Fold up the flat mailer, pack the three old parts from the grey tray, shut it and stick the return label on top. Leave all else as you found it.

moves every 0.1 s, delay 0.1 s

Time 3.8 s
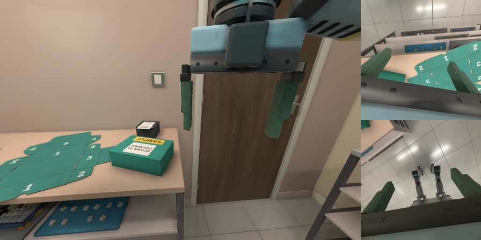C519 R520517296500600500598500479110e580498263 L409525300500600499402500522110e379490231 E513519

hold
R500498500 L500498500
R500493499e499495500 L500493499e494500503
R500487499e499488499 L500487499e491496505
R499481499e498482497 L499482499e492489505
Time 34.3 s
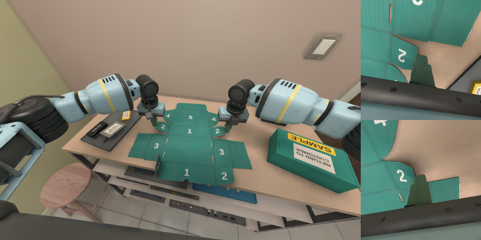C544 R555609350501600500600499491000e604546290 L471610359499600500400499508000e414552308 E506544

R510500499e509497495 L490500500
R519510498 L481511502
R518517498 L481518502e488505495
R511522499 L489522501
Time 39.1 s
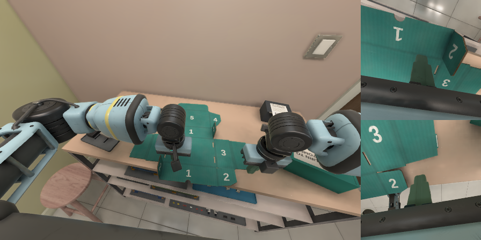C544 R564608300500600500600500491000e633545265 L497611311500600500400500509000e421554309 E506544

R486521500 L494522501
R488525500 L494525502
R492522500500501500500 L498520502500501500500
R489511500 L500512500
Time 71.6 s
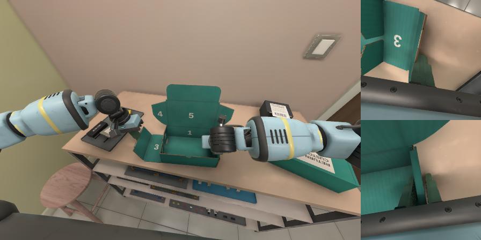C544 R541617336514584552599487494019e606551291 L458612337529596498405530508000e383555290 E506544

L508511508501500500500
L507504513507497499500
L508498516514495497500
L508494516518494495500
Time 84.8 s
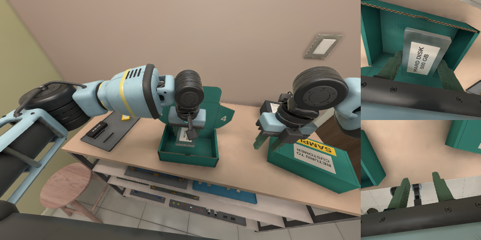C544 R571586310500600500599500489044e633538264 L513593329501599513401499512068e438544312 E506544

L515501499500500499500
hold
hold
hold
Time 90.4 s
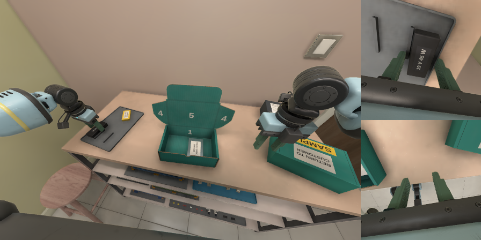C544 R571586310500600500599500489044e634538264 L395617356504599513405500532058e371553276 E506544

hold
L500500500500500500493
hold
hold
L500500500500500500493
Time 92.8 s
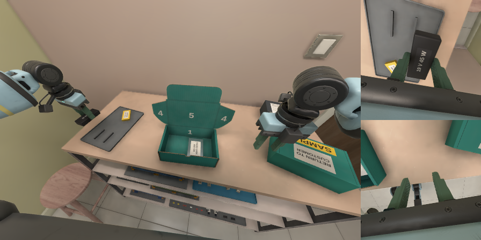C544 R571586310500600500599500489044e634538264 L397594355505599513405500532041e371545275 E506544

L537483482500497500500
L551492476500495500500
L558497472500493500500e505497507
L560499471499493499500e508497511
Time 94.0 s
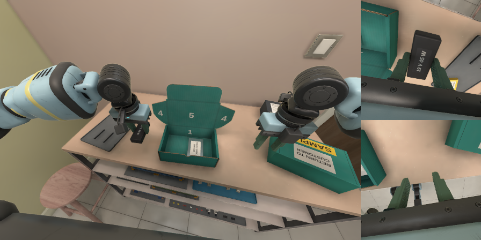C544 R571586310500600500599500489044e633538264 L470590331502599513401500512041e397544300 E506544

L561505498e552502525
L558504499e551501520
L547503500e542501514
L533502500e530501508
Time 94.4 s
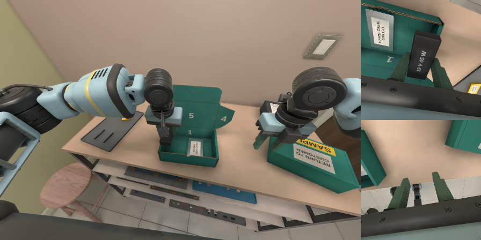C544 R571586310500600500599500489044e633538264 L495593330501599513401500511041e418544309 E506544

L517501500e516500504
hold
hold
hold
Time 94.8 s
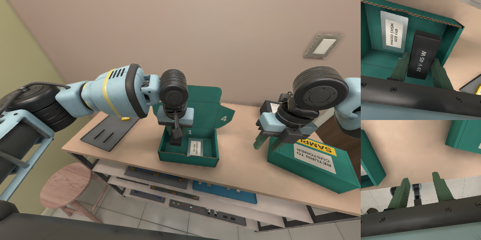C544 R571586310500600500599500489044e633538264 L499593330502599514401500511041e423544310 E506544

hold
hold
L500511503
L501524506
L501534505
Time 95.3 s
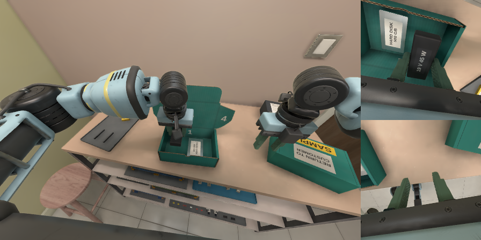C544 R571586310500600500599500489044e633538264 L499598332501599513401500511041e423547310 E506544

L501537503
L500535501
L500529500
L500522500e500509498
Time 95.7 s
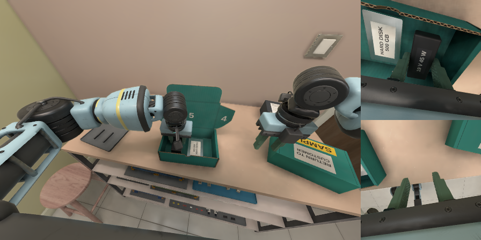C544 R571586310500600500599500489044e633538264 L499613332501599514401500511041e423555309 E506544

L500516500e500505499
L501509500500500499500
L500504499500500500513
hold
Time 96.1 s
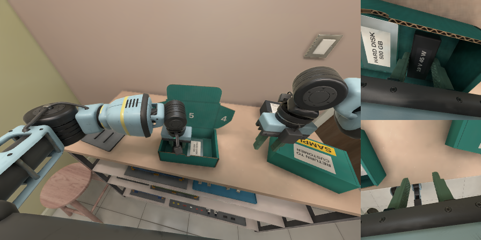C544 R571586310500600500599500489044e634538264 L499617333501599514401500511042e423557309 E506544

hold
hold
L500498500
L500487500
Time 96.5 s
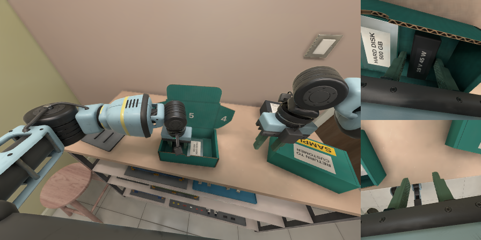C544 R571586310500600500599500489044e633538264 L499617332501599514401500511054e423557309 E506544

L500473500
L499460499
L497453498e495474501
L483457498
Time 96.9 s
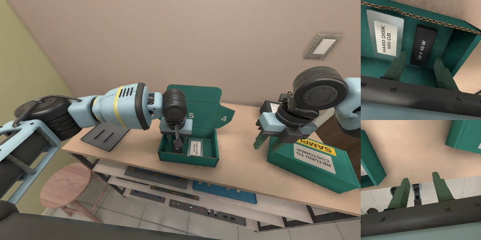C544 R571586310500600500599500489044e633538264 L499602332502599514401500511054e422549310 E506544

L467467498
L451481499
L441489500
L438494502e446497475
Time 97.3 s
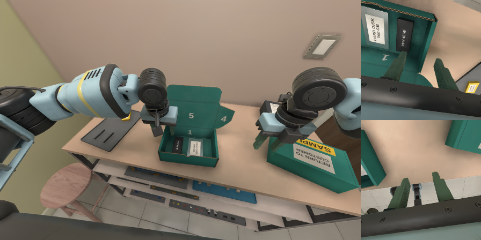C544 R571586310500600500599500489044e633538264 L480592332502599514401500511054e405545304 E506544

L439496506500499500504e450496472
L441497515500496500500e459498473
L443498524500494500505e468499476
L449499535499492500500
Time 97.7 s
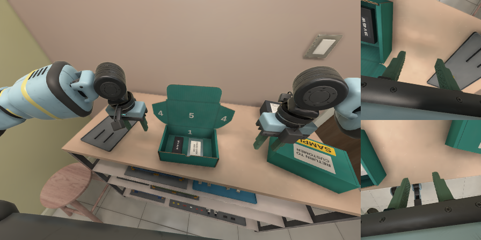C544 R571586310500600500599500489044e634538264 L454590337502599514400501506063e386544292 E506544

L455501544500491501500
L462503551500489501500
L466504554500488500500
L469503554501488500500
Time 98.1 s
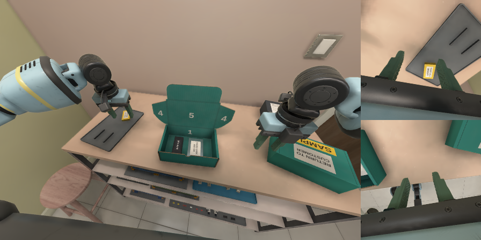C544 R571586310500600500599500489044e633538264 L435591357500599513400501491063e386545292 E506544

L472503550501489501500e520497515
L478503540501492501500
L485502528501494500500
L493502515
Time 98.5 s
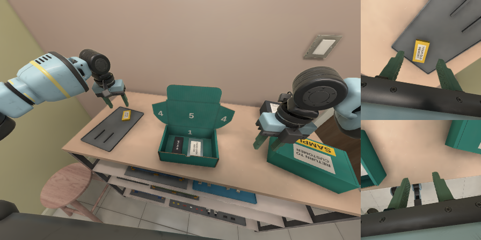C544 R571586310500600500599500489044e633538264 L425593374498599513402501478063e393544298 E506544

hold
hold
hold
hold
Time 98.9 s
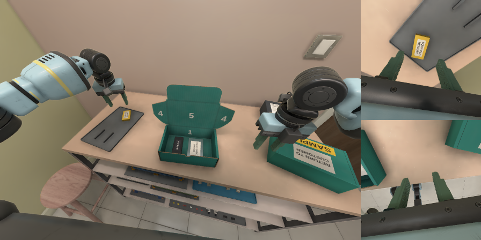C544 R571586310500600500599500489044e633538264 L425593376498599514403501478063e394544298 E506544

hold
L499512506
L498524512
L498535516
L497538518
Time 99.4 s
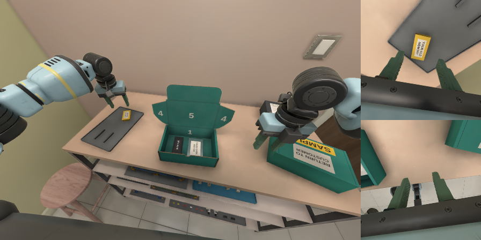C544 R571586310500600500599500489044e633538264 L424599379498599513403501477063e398548301 E506544

L498536513
L499530507
L499526503e505508502
L500522501
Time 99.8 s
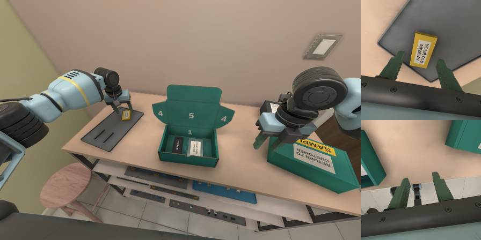C544 R571586310500600500599500489044e633538264 L423614383498599513403501478063e403554303 E506544

L500513500
hold
hold
L500499500500500500497
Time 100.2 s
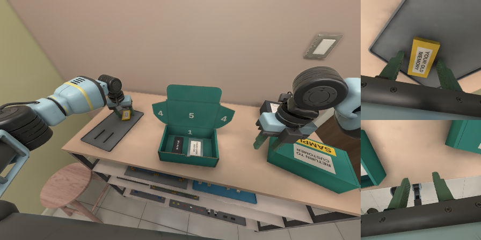C544 R571586310500600500599500489044e633538264 L423619383497599514403500478063e403555303 E506544

hold
L500500500500500500497
hold
L500500500500500500497
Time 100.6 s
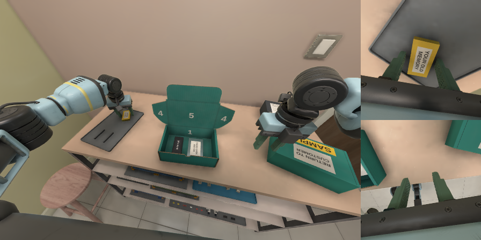C544 R571586310500600500599500489044e633538264 L423619383497599514403500478057e403555303 E506544

hold
L500500500500500500497
hold
L500500500500500500497
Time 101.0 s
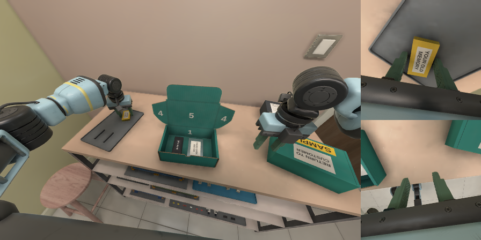C544 R571586310500600500599500489044e633538264 L423619383497599514403500478051e403555303 E506544

hold
L500500500500500500497
hold
L500500500500500500497
